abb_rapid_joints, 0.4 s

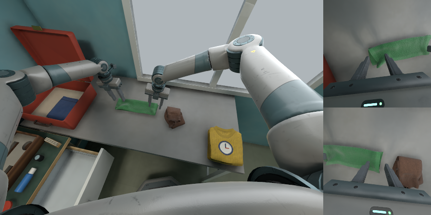R joints 83 18 -116 88 83 -54 94, 617 -37 254, 4 13 -99, -35 -93 -13, 56. L joints 77 27 -103 66 95 -65 18, 703 191 255, -5 -13 -99, -35 -93 14, 56. Torso joints 788. Base. Head -8 55. Camera 129 -9 937, 56 -8 -82, -14 -99 0
T_ROB_R: MoveAbsJ [83.1,17.9,-115.8,87.7,83.2,-54.2,93.7], vmax, fine, tool0;
T_ROB_R: g_MoveTo 55.7;
T_ROB_L: MoveAbsJ [77.2,26.9,-103.3,66.4,94.6,-65.3,17.6], vmax, fine, tool0;
T_ROB_L: g_MoveTo 56.0;
Set_torso [787.7];
Set_base [0.0,0.0,0.0];
Set_head [-8.0,55.0];

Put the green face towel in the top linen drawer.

T_ROB_R: MoveAbsJ [82.5,17.5,-115.8,86.7,83.1,-54.0,93.4], vmax, fine, tool0;
T_ROB_L: MoveAbsJ [77.2,26.9,-103.3,66.3,94.5,-65.2,17.7], vmax, fine, tool0;
Set_head [-8.2,55.0];
